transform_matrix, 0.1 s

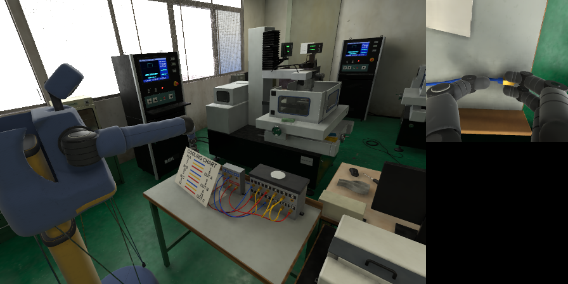R 886 134 860, 1 0 -100, -12 99 0, 25, tips 0 -24 158, 15 23 160, -15 23 160. Base. Camera -9 -1223 1787, 58 71 -40, 75 -66 -7
matrix: -0.992 -0.123 0.008 0.886 -0.123 0.992 0.005 0.134 -0.008 0.004 -1.000 0.860; gripper: 0.025; thumb: 0.000 -0.024 0.158; index: 0.015 0.023 0.160; middle: -0.015 0.023 0.160
base: 0.000 0.000 0.000

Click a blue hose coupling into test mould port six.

matrix: -0.992 -0.123 0.002 0.876 -0.123 0.992 0.004 0.132 -0.003 0.004 -1.000 0.864; gripper: 0.024; thumb: 0.000 -0.025 0.158; index: 0.015 0.023 0.161
